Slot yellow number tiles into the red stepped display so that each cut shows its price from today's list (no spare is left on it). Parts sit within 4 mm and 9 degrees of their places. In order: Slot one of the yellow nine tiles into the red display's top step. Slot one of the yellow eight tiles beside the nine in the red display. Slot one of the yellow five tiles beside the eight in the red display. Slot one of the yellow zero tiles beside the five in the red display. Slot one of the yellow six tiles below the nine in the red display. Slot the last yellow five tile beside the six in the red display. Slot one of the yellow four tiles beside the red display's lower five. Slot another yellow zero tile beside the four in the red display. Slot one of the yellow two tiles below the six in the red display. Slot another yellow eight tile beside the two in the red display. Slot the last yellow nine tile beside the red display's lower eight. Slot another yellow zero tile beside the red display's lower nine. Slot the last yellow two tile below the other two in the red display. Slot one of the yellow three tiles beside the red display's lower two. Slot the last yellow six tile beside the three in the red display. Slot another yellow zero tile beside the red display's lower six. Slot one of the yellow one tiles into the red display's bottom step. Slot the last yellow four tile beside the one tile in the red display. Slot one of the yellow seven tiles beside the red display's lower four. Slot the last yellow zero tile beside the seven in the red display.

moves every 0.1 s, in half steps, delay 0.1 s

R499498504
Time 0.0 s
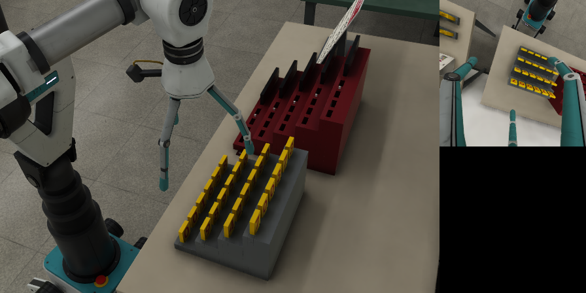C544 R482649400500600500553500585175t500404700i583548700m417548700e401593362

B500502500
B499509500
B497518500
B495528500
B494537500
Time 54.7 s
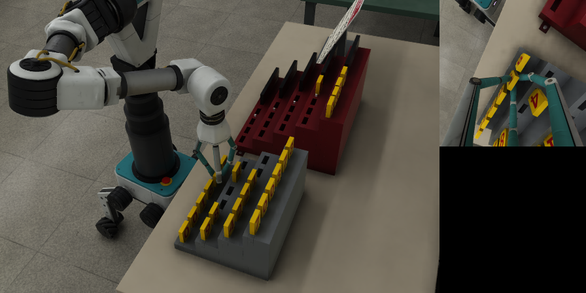C544 R487735463500600500592500461016t500489700i514509700m486509699e404634435

R498458502
R501436504
R505410505
R514386512e496456511
R531376525e519442517
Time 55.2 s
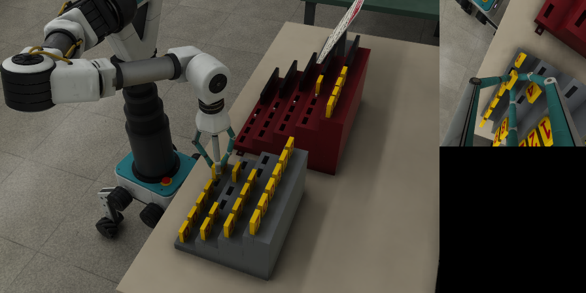C544 R487724463500600500592500461016t500488700i513507700m487508700e402632435

R559382542e553432523
R584402558e587434529
R604426568e610442534
R614446576e626452542
R619460582e629462547
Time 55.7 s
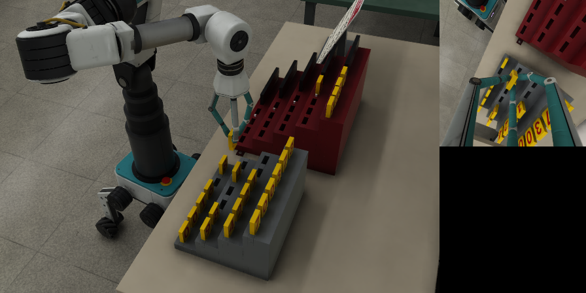C544 R501704472500600500592500461015t500488700i513507700m487508700e413619440

R621468583e626470552
R623472583e625478558
R623472583e624488562
R623472583e621492569
R623474583e617500574
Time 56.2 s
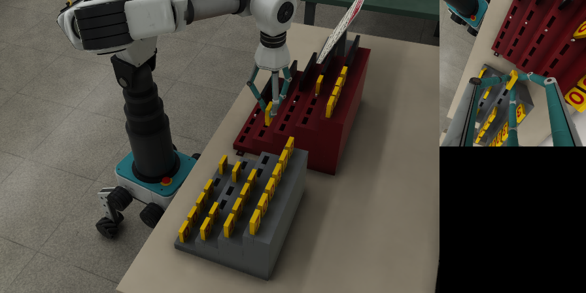C544 R526698488499600500592501461015t500488700i513507700m487508700e440612452

R623476583e615502582
R617482580e607508584
R605490572
R584500560
R559512544
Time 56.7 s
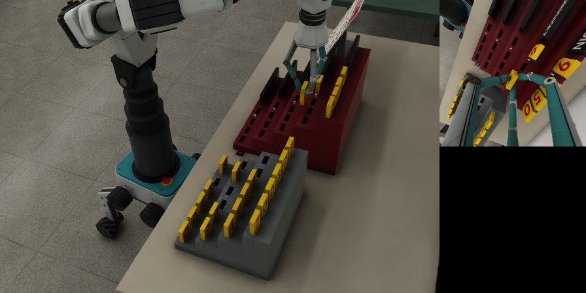C544 R549695503499600500592501461015t500488700i513507700m487508700e463612468

R537514526
hold
R507504505
R501500504
hold
hold
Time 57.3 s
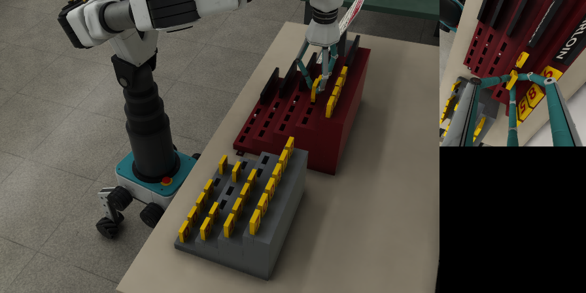C544 R556697507500600500592500461015t500488700i513507700m487508700e470615474

R498502502
R498508502
R498514502
R499518504
R499520504
R499520504
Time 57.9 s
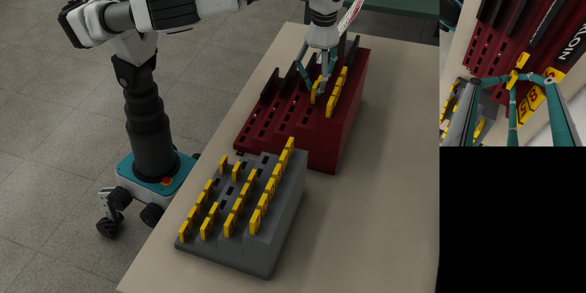C544 R556699507500600500592500461015t500488700i513507700m487508700e470616474

R498518502
R500514502
R500508502
hold
hold
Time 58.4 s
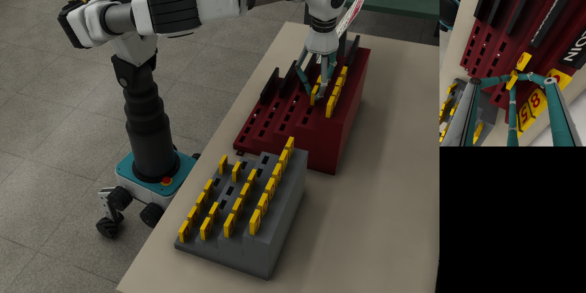C544 R556703507500600500592500461015t500488700i513507700m487508700e471618473

R499500504
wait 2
Rt500502500i500501500m501500500
Rt500499500i500500501m501500500
Ri501500500m499500500
R498492502t500499500i502500500m498500500
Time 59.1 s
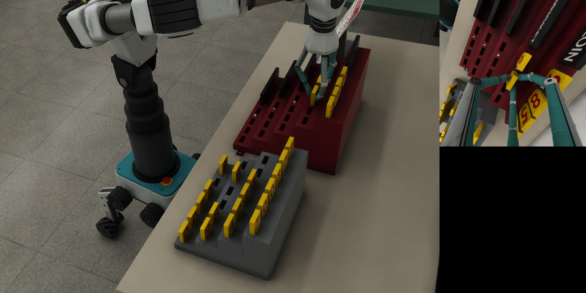C544 R556703507500600500592500461017t500487701i513509700m487509700e471618473

R498474502t500498500i503500500m497501500e501490506
R496454501t500497500i503501500m497501500e493476507
R488430492t500491499i507504500m493504500
R472420479t500489499i509505500m491505500
R444430451i505503500m494503500
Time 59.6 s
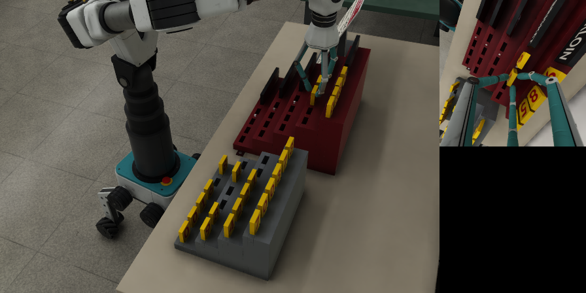C544 R555698507500600500592500461027t500481701i518510700m482511700e470615474

R417454428m499500500
R400486411e403488418
R393510404e396502414
R391530404e393512416
R391542406e394522420
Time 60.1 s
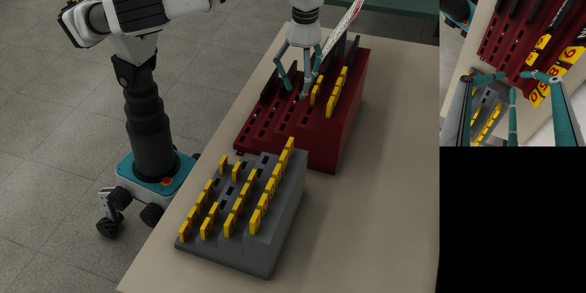C544 R540690493501600500592499461040t500473700i523513700m477513700e454610461

R391546408e393528426
R393550408e392532433
R396556410t500501500
R398564411
R403576416
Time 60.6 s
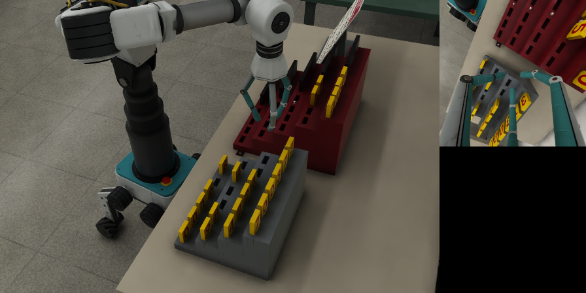C544 R519699474501600500592500461040t500473700i523513700m477513700e431615446

R413586425
R430590442e433556468
R450588460e455546478
R471574477e475532486
R486556490
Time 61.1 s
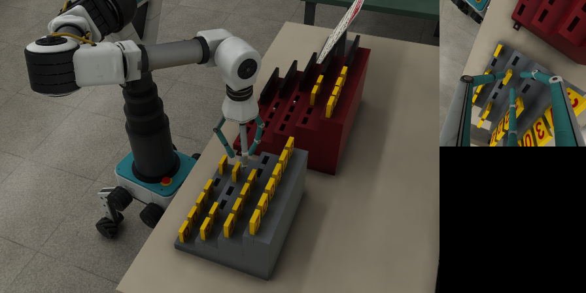C544 R502717459500600501592500461039t500474700i523513700m477513700e415626438

R493534497
hold
hold
hold
hold
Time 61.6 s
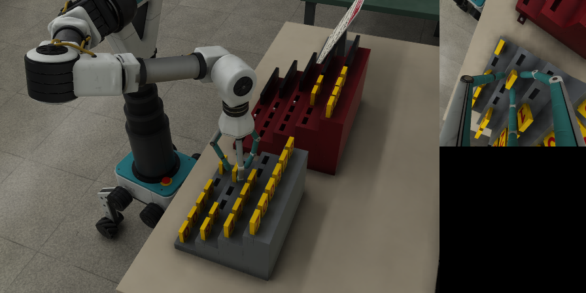C544 R501724457500600500592500461039t500474700i523513700m477513700e414629437

Rt500503501i494497500m505497500
hold
Rt500504501i494497500m505497500
Rt500506500i495497500m505497500
Rt500506500m504498500
Rt500507499
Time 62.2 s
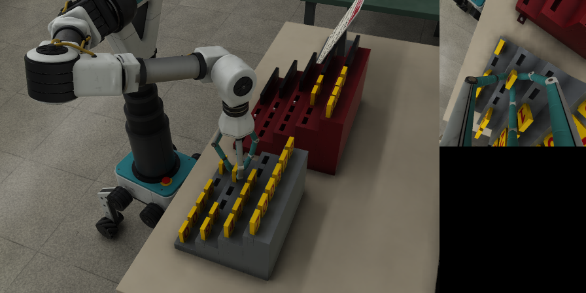C544 R501724457500600500592500461023t500481701i515509700m485508700e414629437

Rt500507499
Rt500507499
Rt500507499i499499499
Rt500508498m501498499
Rt500509497i498497498m501496498
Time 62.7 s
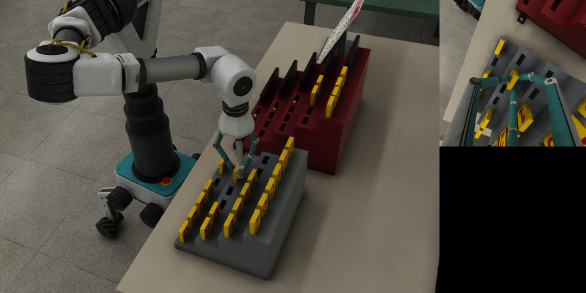C544 R501724457500600500592500461017t500489700i514509700m486509700e414629437

Rt500510497i498495498m502494498
Ri498493498m502493498
Rt500509497i498491499m503491499
R499490504
R499480504
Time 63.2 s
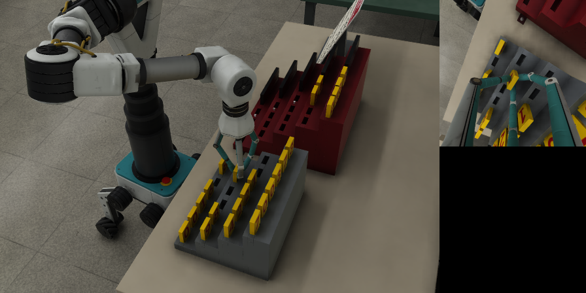C544 R501724457500600500592500461016t500489700i514509700m487509700e414629437

R501460504
R505438507
R519416517
R539402533e532454520
R561402554
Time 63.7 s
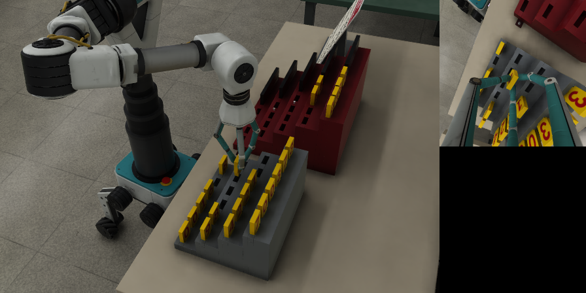C544 R502714458500600500592500461016t500489700i514508700m487508700e413626438

R580412569
R597428582
R604446589e611464551
R609458592e617470558
R611466593e615478562
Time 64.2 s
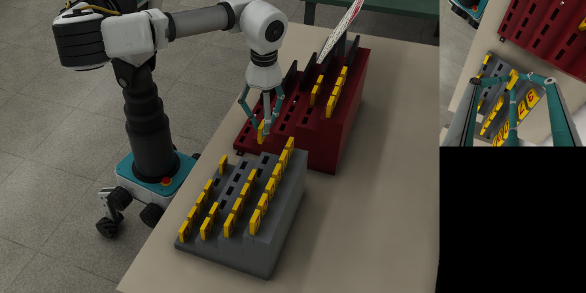C544 R519699472500600500592500461016t500489700i514508700m487508700e430616445

R613474593e614488566
R613480593e615496572
R606486588e607504572
R595492582e594508568
R578500567e576512557
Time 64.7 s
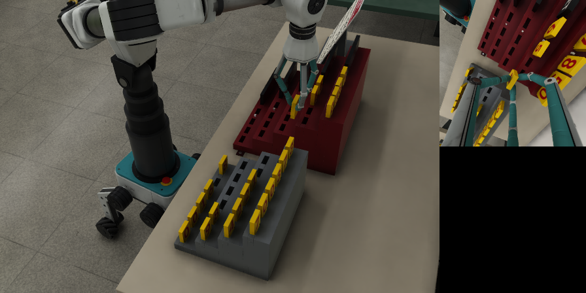C544 R542695490499600500592501461016t500489700i514508700m487508700e453613460

R556510549
R534514530
R517510515
hold
hold
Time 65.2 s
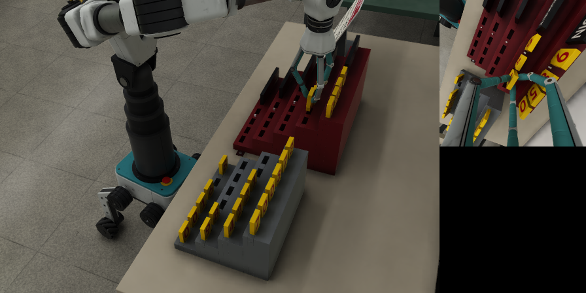C544 R551697497500600500592500461016t500489700i514508700m487508700e464615468

hold
R498502502500500498500
R498508502
R498514502
R498518502498502498500
R498520502
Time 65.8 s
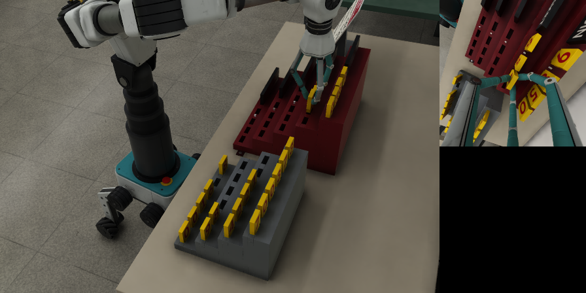C544 R552699497501600500592499461016t500489700i514508700m487508700e464615467

R498520502
R498518502500500500500
R499516504
hold
hold
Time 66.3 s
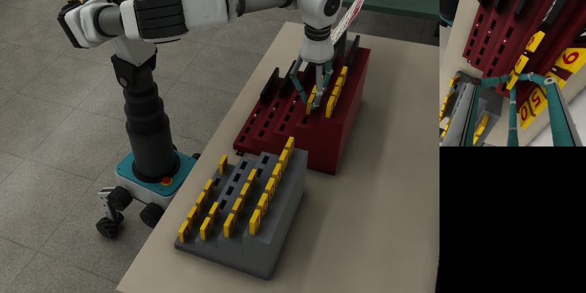C544 R551703497501600500592499460016t500489700i514508700m487508700e465617467

hold
R500500502
hold
Rt500501500i499500500m500499500
Rt500501500i499500500m499500500
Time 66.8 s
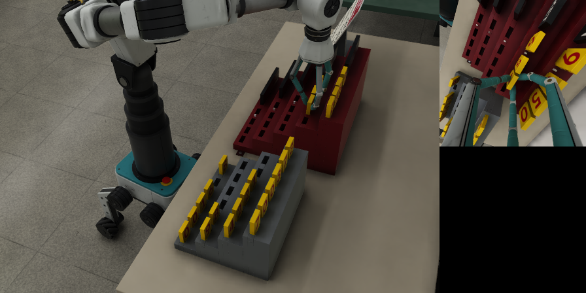C544 R552703497501600500592499460016t500488701i514509700m487509700e465617467

Rt500499500i501500500m499500500
R498496502t500499500i502500500m498500500
R498484502t500498500i503501500m498501500
R498466502t500498500i503501500m497501500
R494446491t500490499i507503500m493503500e488478502
R484430470t500488499i509505500m491505500e474472493
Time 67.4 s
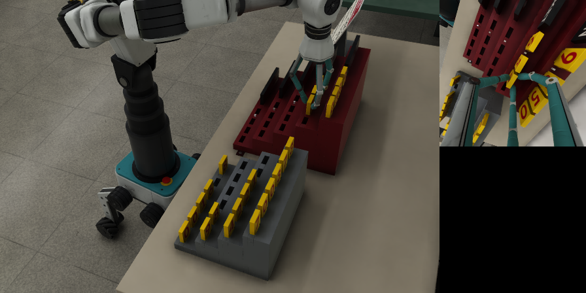C544 R552701497501600500592499460024t500484701i517510700m483510700e465617467

R473428440i506503499m495503499e461474479
R458436408i501501499e444484460
R448452386i499499500e433496447
R442468373e432504443
R441480367e433512443
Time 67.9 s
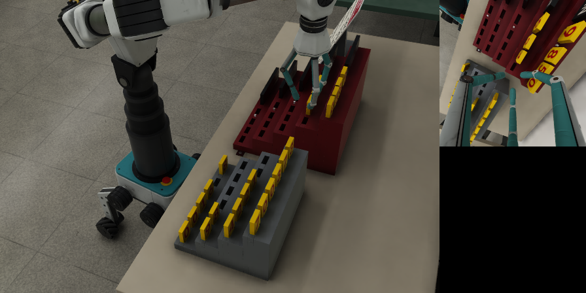C544 R545689482501600500592499460040t500473700i523513699m477514699e456612462

R441488367t500501500e433516447
R439492367500500502500e436520451
R439496367e439520456
R439498367e442522460
R439506367e444524464
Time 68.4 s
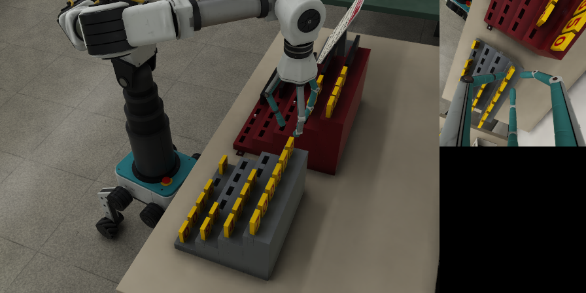C544 R533687454501600501592500460040t500474700i523513700m477514699e441614451

R441518369
R444534372
R449550389
R460564414
R474566446498498500500e487534482
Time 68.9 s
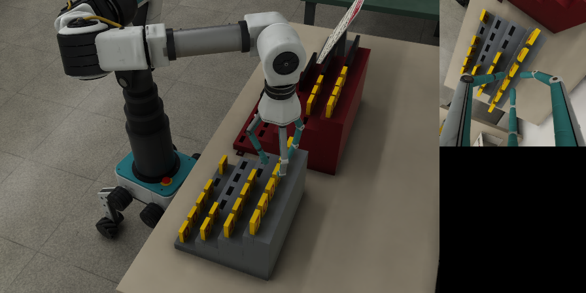C544 R522693429501600501592500460040t500474700i523513700m477514699e431620444

R487558472
R494540489
R498522498498500500500
hold
hold
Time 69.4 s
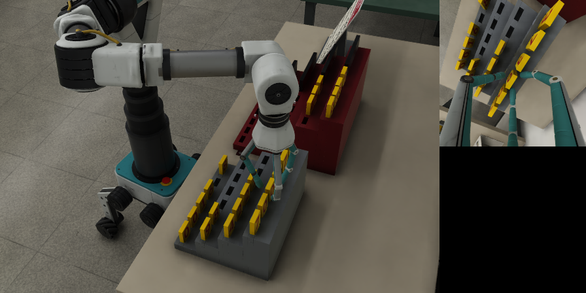C544 R519703423500600500592500461040t500474700i523513700m477514699e428625441

hold
hold
Rt500503501i495497500m504498501
hold
Rt500504501i495497500m504497501
Rt500505500i495497500m505496500
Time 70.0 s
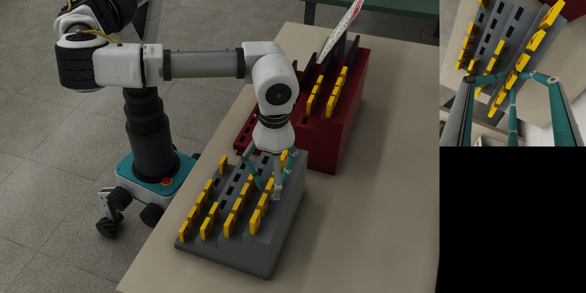C544 R519703423500600500592500461032t500477701i518510700m480512700e429625441

Rt500506500i495498500m506496500
Rt500506499m504498499
Rt500507499
Rt500507499
Rt500506499
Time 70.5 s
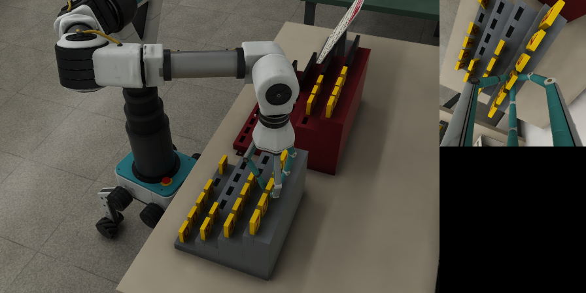C544 R519703423500600500592500461017t500486700i513509700m486508699e429625441

Rt500506499i500498500m501498500
Rt500507499i501496499m501497500
Rt500507498i501495499m502495500
Rt500509497i501494498m502494499
Ri500493499m502493499
R499490504t500510497i499493499m502492498
